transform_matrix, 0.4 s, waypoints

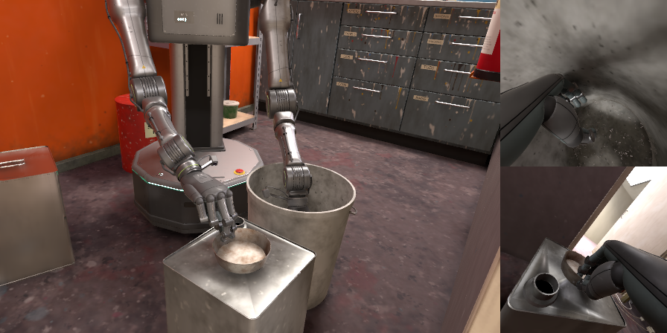R 803 29 403, 41 22 -88, 77 43 47, 0, tips 17 48 147, 29 62 149, 6 64 149, -12 51 67, -26 49 61. L 623 261 184, -24 -3 -97, -96 -10 24, 60, tips 17 -16 148, 25 -94 149, 5 -95 149, -15 -95 144, -32 -97 130. Camera 1492 -59 898, -89 18 -42, 17 98 5
right matrix: -0.482 0.773 0.413 0.803 0.876 0.430 0.218 0.029 -0.010 0.467 -0.884 0.403; gripper: 0.000; thumb: 0.017 0.048 0.147; index: 0.029 0.062 0.149; middle: 0.006 0.064 0.149; ring: -0.012 0.051 0.067; little: -0.026 0.049 0.061
left matrix: 0.101 -0.965 -0.243 0.623 -0.995 -0.098 -0.027 0.261 0.002 0.244 -0.970 0.184; gripper: 0.060; thumb: 0.017 -0.016 0.148; index: 0.025 -0.094 0.149; middle: 0.005 -0.095 0.149; ring: -0.015 -0.095 0.144; little: -0.032 -0.097 0.130

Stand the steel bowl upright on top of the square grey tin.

right matrix: -0.483 0.773 0.412 0.803 0.876 0.431 0.217 0.029 -0.010 0.465 -0.885 0.401; thumb: 0.023 0.082 0.130; index: 0.023 0.040 0.138; middle: 0.006 0.044 0.137; ring: -0.012 0.050 0.067; little: -0.025 0.049 0.061
left matrix: 0.098 -0.966 -0.240 0.663 -0.995 -0.095 -0.024 0.257 0.000 0.241 -0.970 0.189; gripper: 0.062; thumb: 0.018 -0.016 0.148; middle: 0.005 -0.097 0.149
